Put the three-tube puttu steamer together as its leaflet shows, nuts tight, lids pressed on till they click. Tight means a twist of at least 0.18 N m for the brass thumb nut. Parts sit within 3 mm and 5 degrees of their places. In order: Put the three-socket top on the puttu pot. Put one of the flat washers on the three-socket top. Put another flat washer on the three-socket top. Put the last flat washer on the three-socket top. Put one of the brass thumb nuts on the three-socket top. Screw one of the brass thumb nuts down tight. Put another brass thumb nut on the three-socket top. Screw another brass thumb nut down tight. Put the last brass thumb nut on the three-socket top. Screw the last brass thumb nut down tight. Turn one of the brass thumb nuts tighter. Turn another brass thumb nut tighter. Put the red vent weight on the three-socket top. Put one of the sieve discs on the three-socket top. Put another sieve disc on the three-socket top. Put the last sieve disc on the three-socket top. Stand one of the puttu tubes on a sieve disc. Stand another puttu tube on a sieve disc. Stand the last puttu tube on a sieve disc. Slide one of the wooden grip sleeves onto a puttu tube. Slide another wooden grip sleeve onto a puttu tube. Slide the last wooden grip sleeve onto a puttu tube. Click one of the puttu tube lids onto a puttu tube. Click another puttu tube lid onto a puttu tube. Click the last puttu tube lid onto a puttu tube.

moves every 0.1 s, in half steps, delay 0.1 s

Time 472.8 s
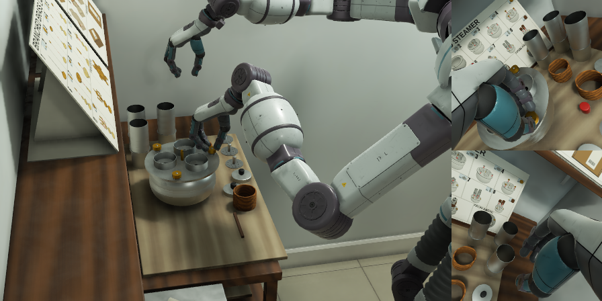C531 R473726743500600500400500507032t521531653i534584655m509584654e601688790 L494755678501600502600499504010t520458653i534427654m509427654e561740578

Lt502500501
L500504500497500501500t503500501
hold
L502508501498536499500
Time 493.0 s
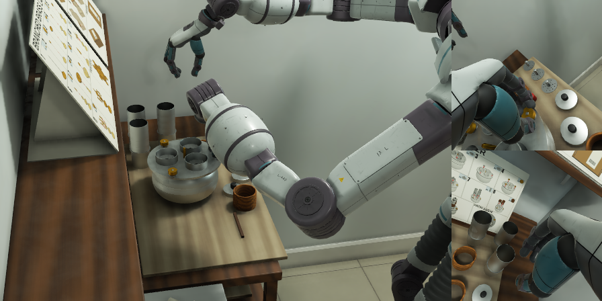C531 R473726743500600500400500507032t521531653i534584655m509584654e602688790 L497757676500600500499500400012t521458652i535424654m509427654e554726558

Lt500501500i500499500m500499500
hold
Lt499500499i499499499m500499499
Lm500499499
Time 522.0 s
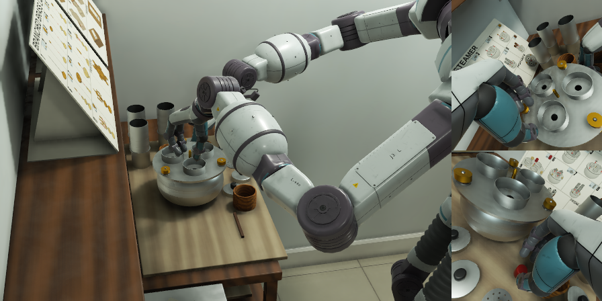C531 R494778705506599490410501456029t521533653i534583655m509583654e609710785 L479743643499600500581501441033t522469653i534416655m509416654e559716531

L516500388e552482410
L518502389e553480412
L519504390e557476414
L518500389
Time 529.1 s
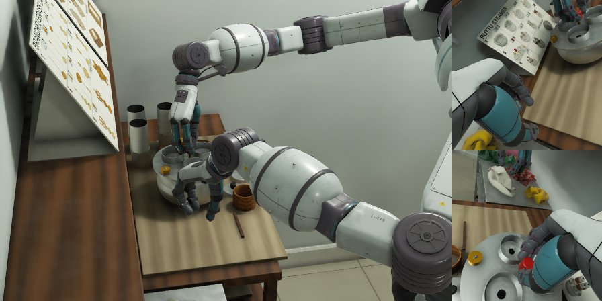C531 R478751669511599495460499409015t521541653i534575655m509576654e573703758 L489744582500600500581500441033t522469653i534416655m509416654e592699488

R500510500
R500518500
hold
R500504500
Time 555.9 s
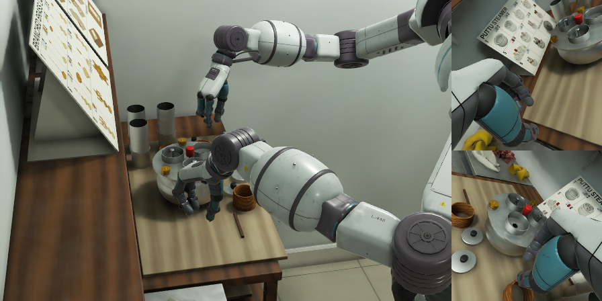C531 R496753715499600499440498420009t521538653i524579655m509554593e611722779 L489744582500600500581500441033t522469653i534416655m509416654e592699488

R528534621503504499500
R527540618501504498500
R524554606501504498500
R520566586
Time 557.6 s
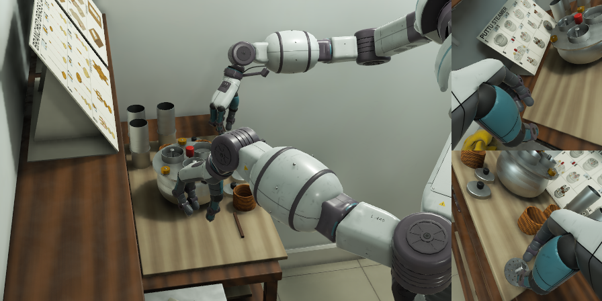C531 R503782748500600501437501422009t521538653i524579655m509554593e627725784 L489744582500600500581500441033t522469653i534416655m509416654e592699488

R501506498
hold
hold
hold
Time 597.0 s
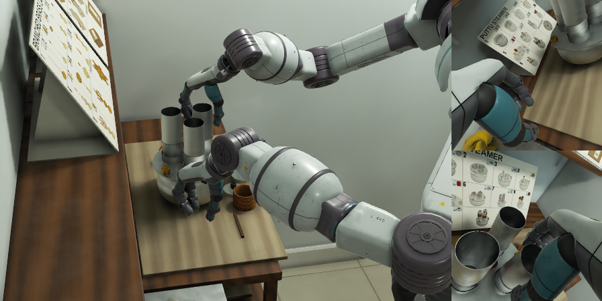C531 R487731678499600499417500556075t522510653i534605655m509606654e577725744 L489744582500600500581500441033t522469653i534416655m509416654e592699488

R500444500500498500500
R500422500500494500500e475462502
R511422490500480500500e480460511
R531434477500460500500
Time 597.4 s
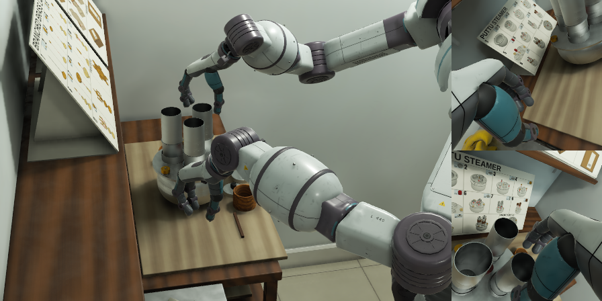C531 R488717677499600499414499551075t522510653i534605655m509606654e573718745 L488743582500600500581500441033t522469653i534416655m509416654e592699488

R551468462501446498500
R563496454500440500500
R568520448498440499500
R571530447498440499500
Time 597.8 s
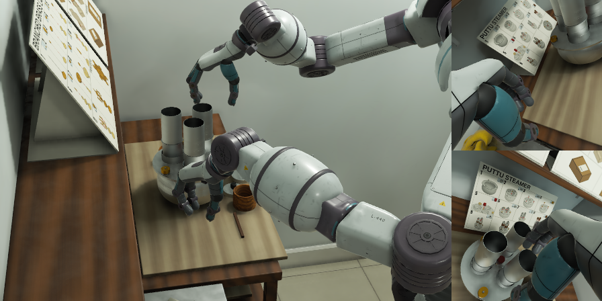C531 R499715668499600500401499514075t522510653i534605655m509606654e577719750 L489744582500600500581500441033t522469653i534416655m509416654e592699488

R571532445499440497500e533518528
R571532447499438497500
R562542451498438499500
R551558460498440499500
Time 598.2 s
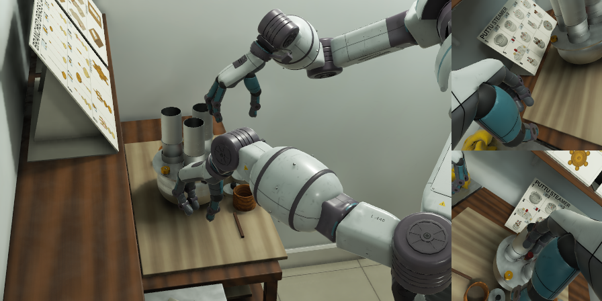C531 R513721658499600501404499472075t522510653i534605655m510606654e583722755 L489744582500600500581500441033t522469653i534416655m509416654e592699488

R537576473498440499500
R519588487496440498500
R506598496496446498500
R500610500498458499500
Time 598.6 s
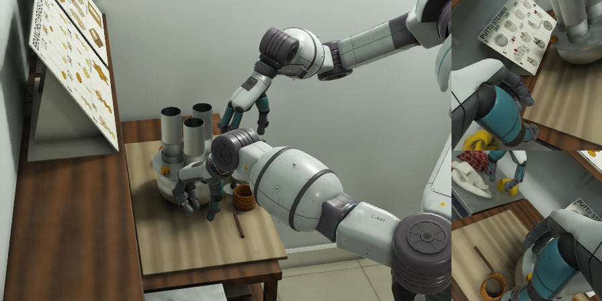C531 R518738654499600501423500437075t522510653i534605655m510606654e593727761 L489744582500600500581500441033t522469653i534416655m509416654e592699488

R500616500498474499500
R500622500
R500612500
R502598501
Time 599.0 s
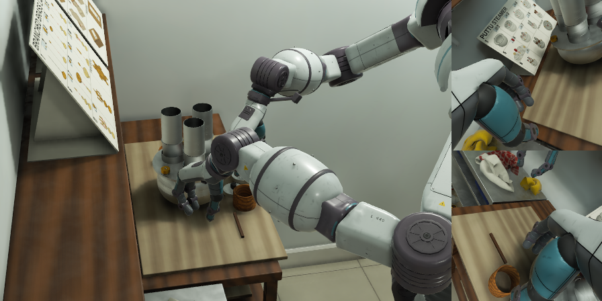C531 R517761654500600500431500428075t522510653i534605655m510606654e601734761 L489744582500600500581500441033t522469653i534416655m509416654e592699488

R502572501
R502550501
R500530500
hold
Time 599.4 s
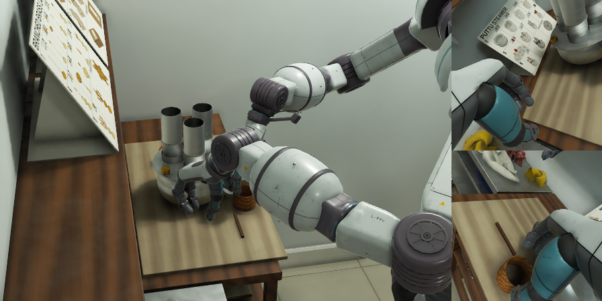C531 R518772654500600500430500428075t522510653i534605655m510606654e605737761 L489744582500600500581500441033t522469653i534416655m509416654e592699488

R500504500
hold
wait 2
R499518502
R499536502500498500500
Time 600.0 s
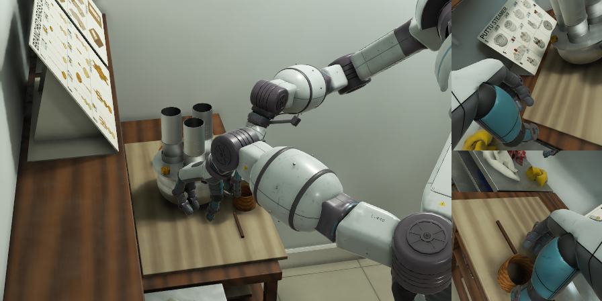C531 R518773654499600500430500428075t522510653i534605655m510606654e606738761 L489744582500600500581500441033t522469653i534416655m509416654e592699488

R499546502499498497500
R497538501
R498522499
hold
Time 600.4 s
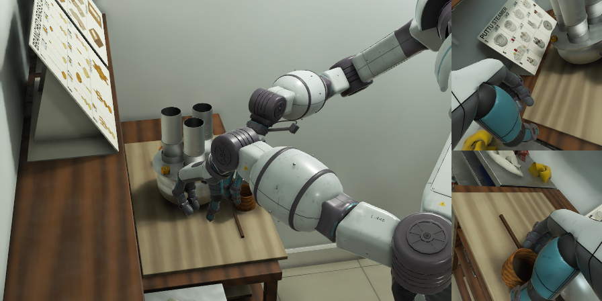C531 R517781654501600500431500427075t522510653i534605655m510606654e607740760 L489744582500600500581500441033t522469653i534416655m509416654e592699488

R500500500
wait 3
Rt500502500i500499500m500498500
Rt500506500i500495500m500495500
hold
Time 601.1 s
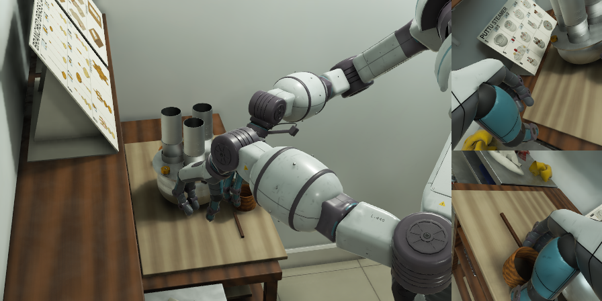C531 R517781654500600500431500428073t522511653i534605655m509605654e608740760 L489744582500600500581500441033t522469653i534416655m509416654e592699488

Rt499505500i500495500m500495500
Rt499504500i500495500m500495500
Rt500504500i500495500m500495500
Rt501500500i500499500m499500500
Rt501508499i499497499m499497499
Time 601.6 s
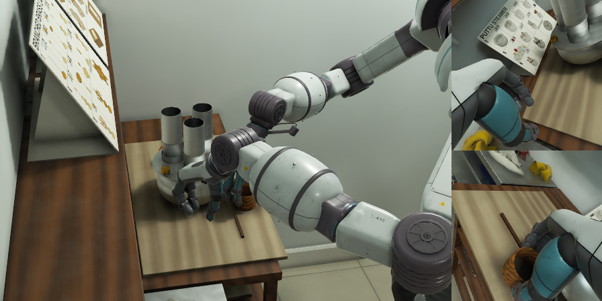C531 R517781654500600500431500428062t521516653i534598655m509599655e608740760 L489744582500600500581500441033t522469653i534416655m509416654e592699488

Rt501517498i499493499m500493498
Rt501522497i499490499m500490498
R500498500
R500484500t501522497i499488499m500489498
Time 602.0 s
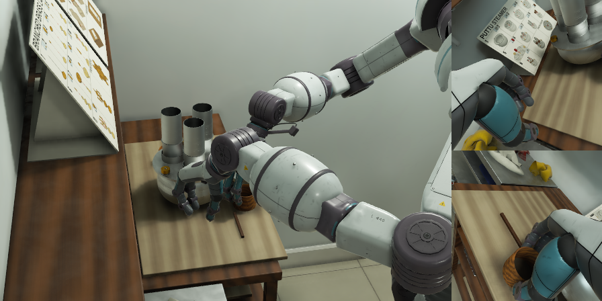C531 R517781654500600500431500428060t522518653i534598655m509598654e608740760 L489744582500600500581500441033t522469653i534416655m509416654e592699488

R500466500e488484508
R500444500
R500428500
R500410500
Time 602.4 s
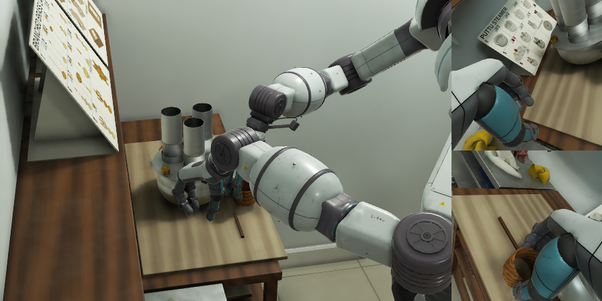C531 R517773654500600500431500428059t521518653i534597655m509598654e605736761 L489743582500600500581500441033t522469653i534416655m509416654e592699488

R500394500
R500386500
R500384500
R500384500
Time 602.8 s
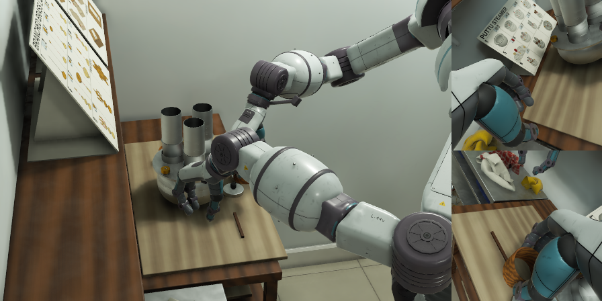C531 R518752654500600500431500428059t521518653i534597655m509598654e597729763 L489744582500600500581500441033t522469653i534416655m509416654e592699488

R498384499500502500500
R496384500
R489386499501504498500
R473390501501504498500
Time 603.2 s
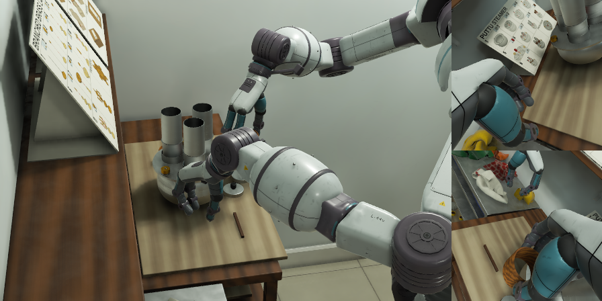C531 R517729654499600499430499428059t521518653i534597655m509598654e588720762 L489744582500600500581500441033t522469653i534416655m509416654e592699488

R453400501501506498500
R423426504500506500500
R403452504500506500500
R396480505
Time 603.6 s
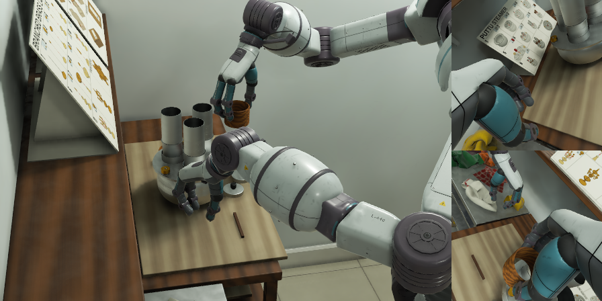C531 R506711655500600500427500431059t521518653i534597655m509598654e576711756 L489744582500600500581500441033t522469653i534416655m509416654e592699488

R399492504500504500500
R412504506502504501500
R429506505501504503500
R454512503
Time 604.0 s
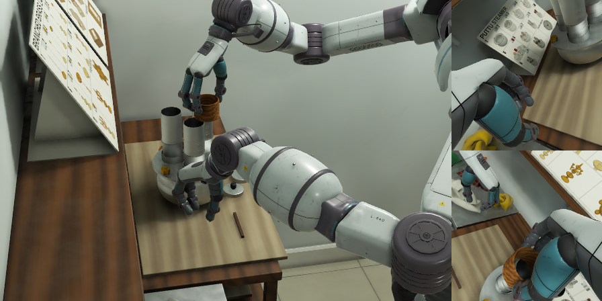C531 R487709656501600500426501433059t521518653i534597655m509598654e570707750 L489744582500600500581500441033t522469653i534416655m509416654e592699488

R473512501
R487508500
R495504502
hold
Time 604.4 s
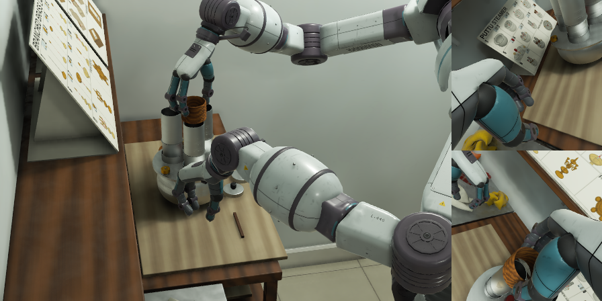C531 R482711656501600500425500434059t521518653i534597655m509598654e569707749 L489744582500600500581500441033t522469653i534416655m509416654e592699488

hold
hold
R501510498
R499518497498502499500
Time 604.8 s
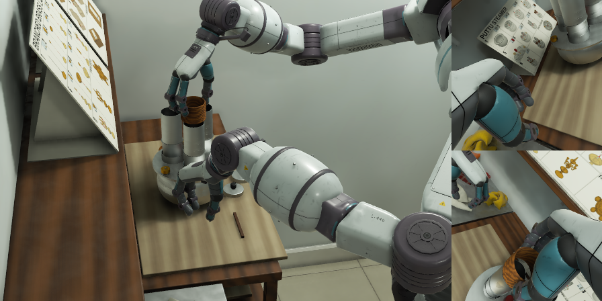C531 R482711656500600500425500434059t521518653i534597655m509598654e569708749 L489744582500600500581500441033t522469653i534416655m509416654e592699488

R499522497
R499518497
R501522498
R502528501
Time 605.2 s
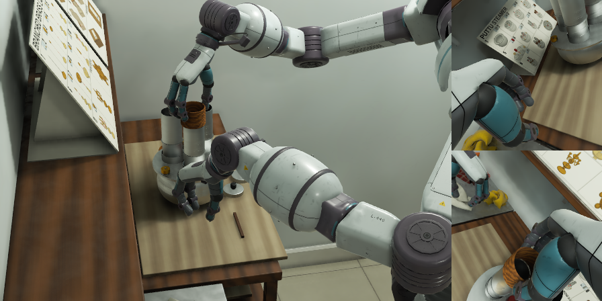C531 R482716656501600499425500434059t521518653i534597655m509598654e570710749 L489744582500600500581500441033t522469653i534416655m509416654e592699488

R502540501e512512508
R500548500
R500556500
R500560500
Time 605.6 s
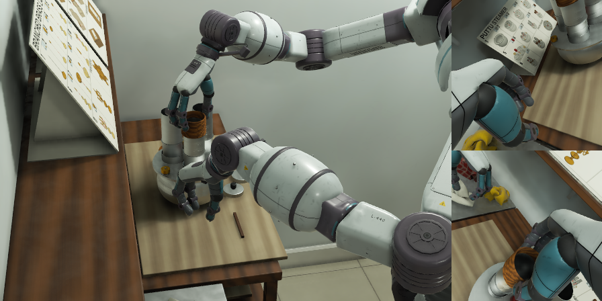C531 R482725656501600499425500434059t521518653i534597655m509598654e573714750 L489744582500600500581500441033t522469653i534416655m509416654e592699488

R500558500
R500550500
R500538500
R500526500
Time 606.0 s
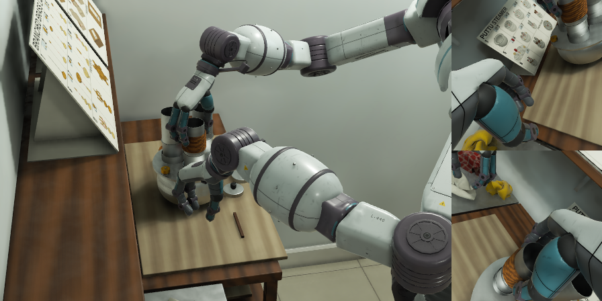C531 R482735656501600499425500434059t521518653i534597655m509598654e576718750 L489744582500600500581500441033t522469653i534416655m509416654e592699488

R500514500
hold
hold
Rt501517498i499492499m500492499
Rt500506500i500497500m500497500
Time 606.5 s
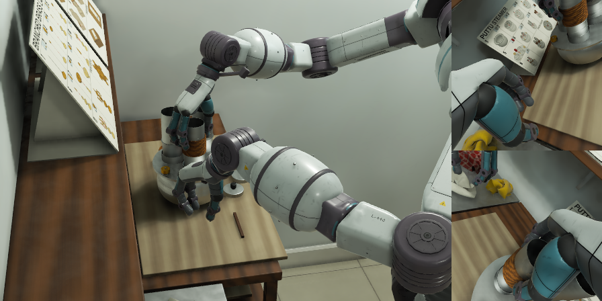C531 R482737656500600499425500434060t521517653i534597655m509598654e577719750 L489744582500600500581500441033t522469653i534416655m509416654e592699488

Rt500499500i500501500m500501500
hold
Ri500501500m500501500
Rt500499500i500501500m500501500
Rt500497500i500503500m500503500
Rt500493500i500507500m500507500
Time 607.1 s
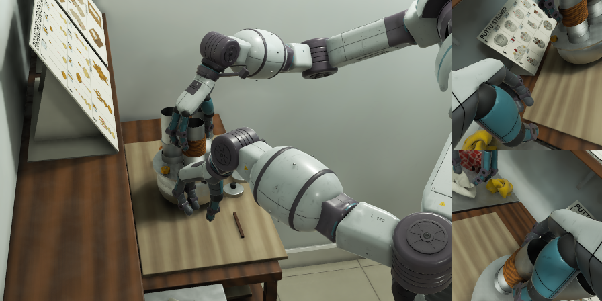C531 R482737656500600499425500434065t521515653i534600655m509600654e577719750 L489744582500600500581500441033t522469653i534416655m509416654e592699488

Rt500495500m500506500
Rm500503500
R500498500i499501500
R500482500
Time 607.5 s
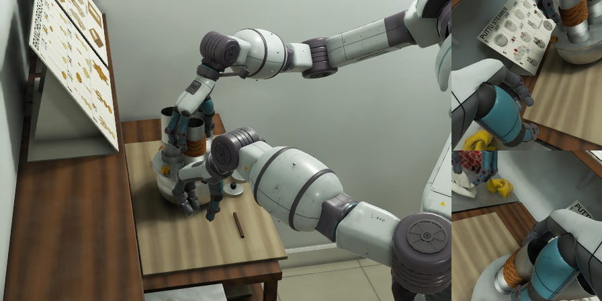C531 R482737656500600499425500434076t521510653i534606655m509606654e577719750 L489744582500600500581500441033t522469653i534416655m509416654e592699488

R499460502
R497434507
R492422518
R482414544500498500500t500501500
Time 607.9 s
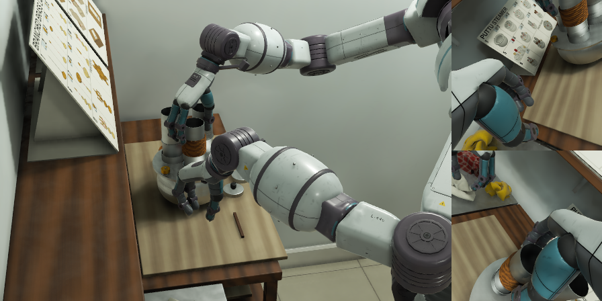C531 R481728657500600499425500434076t521510653i533606655m509606654e574714750 L489744582500600500581500441033t522469653i534416655m509416654e592699488

R473422569501496498500
R460442596500496500500
R456468612500496500500
R452490619
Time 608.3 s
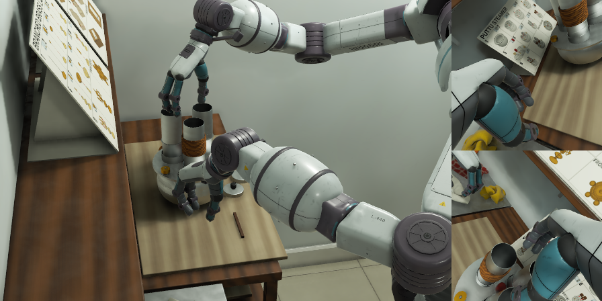C531 R475714672500600499426500432076t521510653i533606655m509606654e573706756 L489744582500600500581500441033t522469653i534416655m509416654e592699488

R452498619500496500500
R453510617
R454524615502496501500
R461552601
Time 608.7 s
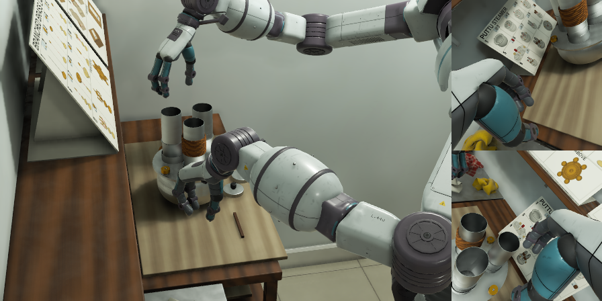C531 R466714696500600499428500431076t521510653i533606655m509606654e576703762 L489744582500600500581500441033t522469653i534416655m509416654e592699488

R466578584502496501500e518512515
R478606554e521528507
R489620530
R496628509501498503500
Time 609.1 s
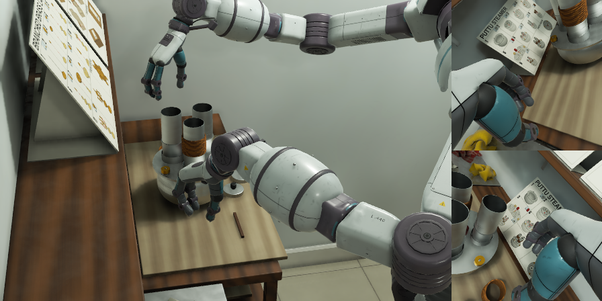C531 R460731711501600500430500429076t521510653i533606655m509606654e580708763 L489744582500600500581500441033t522469653i534416655m509416654e592699488

R499626502
R501622498
R500612500500500500500
R500596500
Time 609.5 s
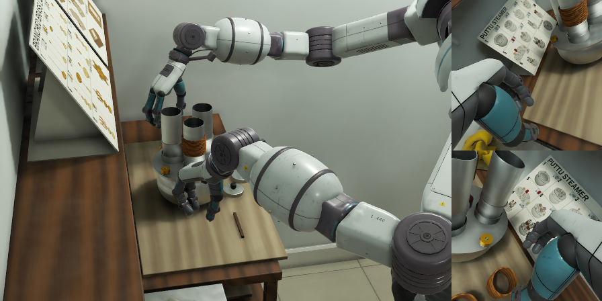C531 R460756712500600500431500428076t521510653i533606655m509606654e583718760 L489744582500600500581500441033t522469653i534416655m509416654e592699488

R500578500
R501556498
R503538499
R502518501
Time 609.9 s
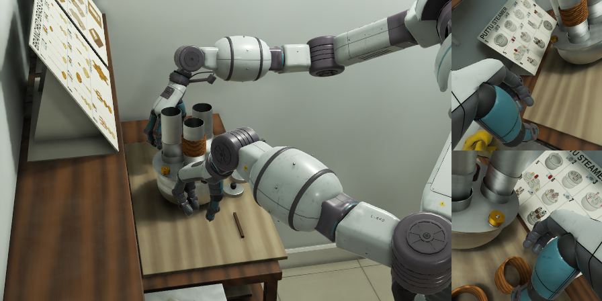C531 R460771712500600500431500428076t521510653i533606655m509606654e585722757 L489744582500600500581500441033t522469653i534416655m509416654e592699488

hold
hold
hold
hold
R500510500
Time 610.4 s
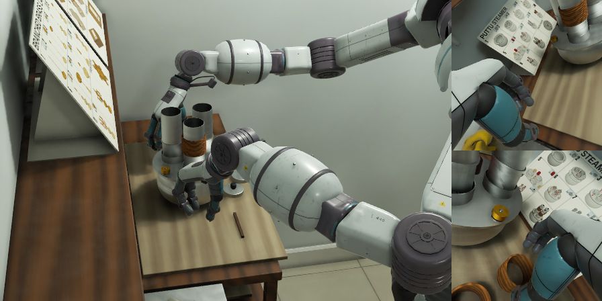C531 R460772712500600500431500428076t521510653i533606655m509606654e585723757 L489744582500600500581500441033t522469653i534416655m509416654e592699488

R500522500
R500534500e500504496
R499536497
R498532499
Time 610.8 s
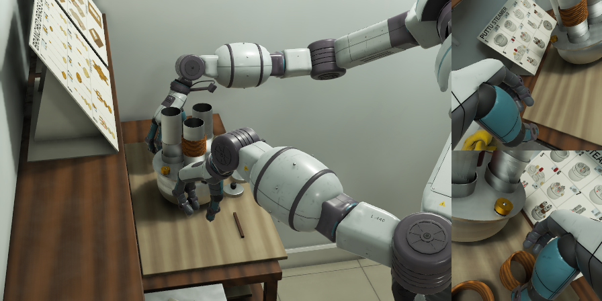C531 R460778712500600500431500428076t521510653i533606655m509606654e585723756 L489743582500600500581500441033t522469653i534416655m509416654e592699488

R501528498
hold
R500504500
hold
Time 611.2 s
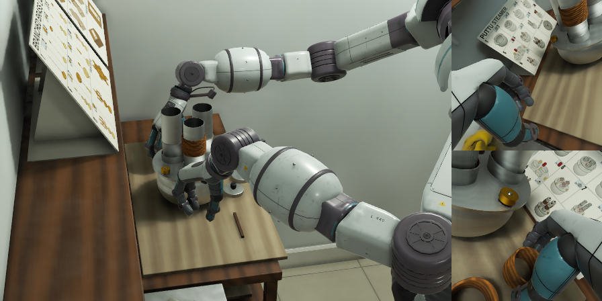C531 R460781712500600500431500428076t521510653i533606655m509606654e585725755 L489744582500600500581500441033t522469653i534416655m509416654e592699488

hold
hold
Rt500504500i500497500m500497500
Rt500505500i500496500m500495500
Rt500505500i500496500m500495500
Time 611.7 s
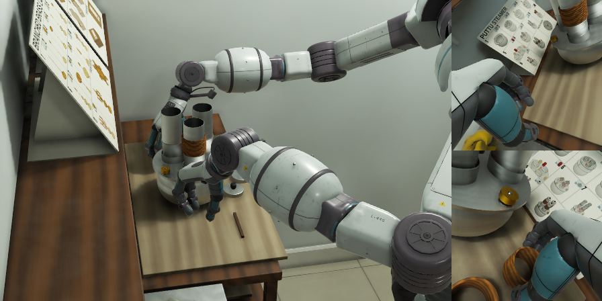C531 R460781712500600500431500428070t521513653i533604655m509603654e585725755 L489744582500600500581500441033t522469653i534416655m509416654e592699488

Rt500504500i500496500m500495500
Rt500504500i500495500m500495500
Rt500504500i500495500m500495500
Rt500499500i500495500m500501500
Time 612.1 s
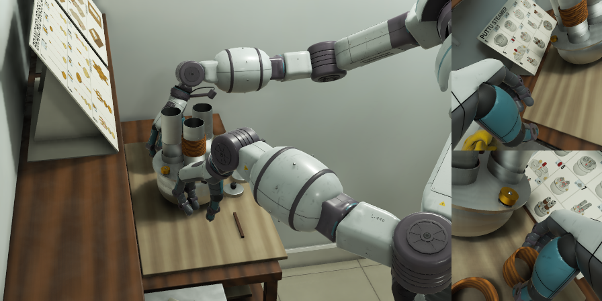C531 R460781712500600500431500428063t521516653i533599655m509599655e585725755 L489744582500600500581500441033t522469653i534416655m509416654e592699488

Rt500504500i500499500m500498500
Rt501513499i500496499m500494499
Rt502522498i499492499m500490498
R500490500t502522497i499490499m500490498
R500476500t501522497i499488499m500488498
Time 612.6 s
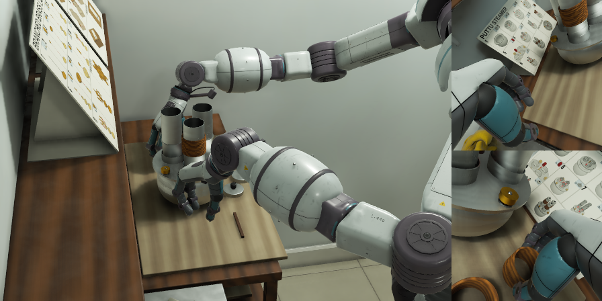C531 R460781712500600500431500428060t521518653i534598655m509598655e585725755 L489744582500600500581500441033t522469653i534416655m509416654e592699488

R500454500m500488497
R500436500
R500416500
R500400500
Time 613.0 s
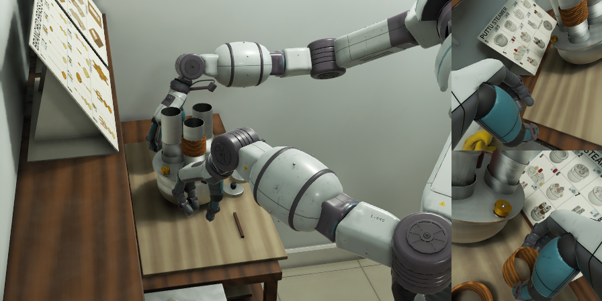C531 R460771712500600500431500428059t521518653i534597655m509598654e585721758 L489744582500600500581500441033t522469653i534416655m509416654e592699488

R500388500
R500386500
R500382500501498498500e479450517
R501384498501494498500e476448513
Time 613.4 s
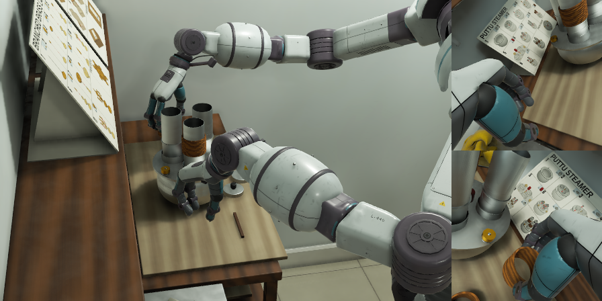C531 R460749712499600500430500428059t521518653i534597655m509598654e582713762 L489744582500600500581500441033t522469653i534416655m509416654e592699488

R501384489500488500500e471448506
R503388475498486499500
R505394456499486497500
R509404438501486498500
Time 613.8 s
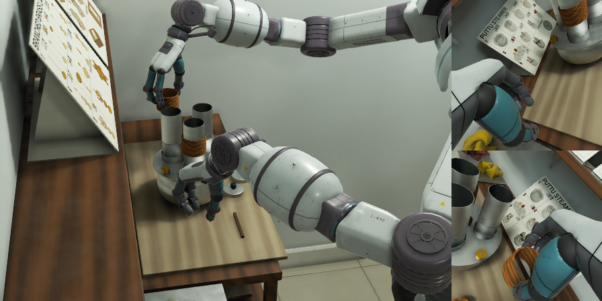C531 R460726709499600500436500423059t521518653i534597655m509598654e576703762 L489744582500600500581500441033t522469653i534416655m509416654e592699488

R511422417500484500500
R514440403500484500500
R514456397500486500500
R513468398501486498500
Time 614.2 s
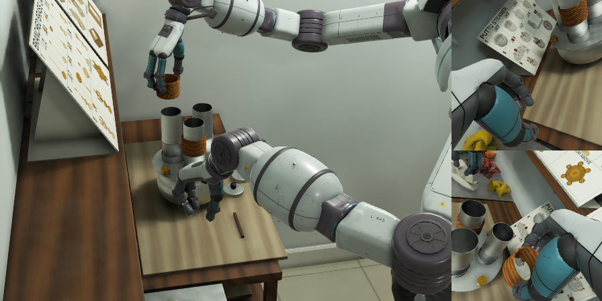C531 R463711692499600500445500417059t521518653i534597655m509598654e568699755 L489744582500600500581500441033t522469653i534416655m509416654e592699488

R513482409498488499500
R513498424498490499500
R508512449e491504481
R504520473
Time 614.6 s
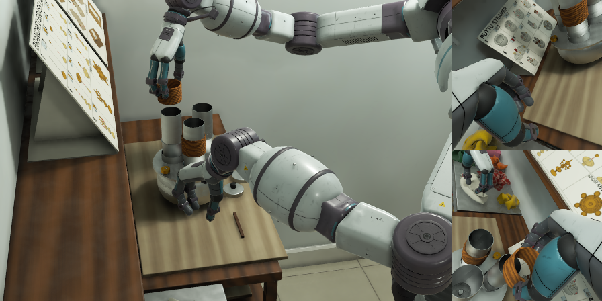C531 R465709674500600500451500413059t521518653i534597655m509598654e564699748 L489744582500600500581500441033t522469653i534416655m509416654e592699488

R502516492
R501512498
hold
hold
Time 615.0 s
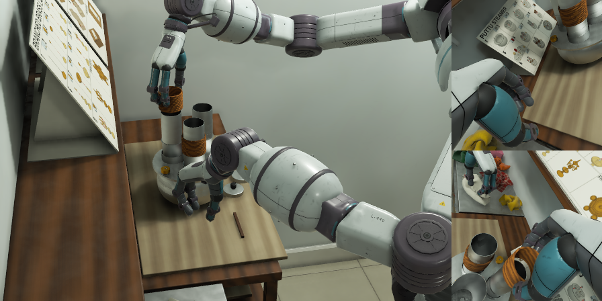C531 R465711672500600500451500413059t521518653i534597655m509598654e565700748 L489744582500600500581500441033t522469653i534416655m509416654e592699488

R501500498
hold
hold
R500510500501500498500
